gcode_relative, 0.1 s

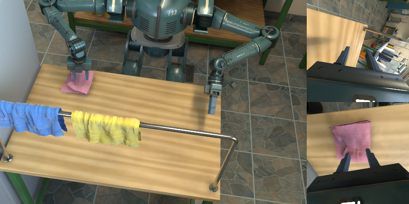R 335 -343 867, 1 -1 -100, -13 99 -1, 47. L 515 287 960, 80 -1 -60, 60 -1 80, 49. Base. Camera 1475 49 2210, -61 -1 -79, -11 99 7

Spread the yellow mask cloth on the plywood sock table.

T1 G91 G1 X6.8 Y4.2 Z7.6 A-1.5 B-0.7 C2.9 S47.2
T2 G91 G1 X4.4 Y-6.7 Z1.1 A0.0 B-1.4 C0.0 S49.3
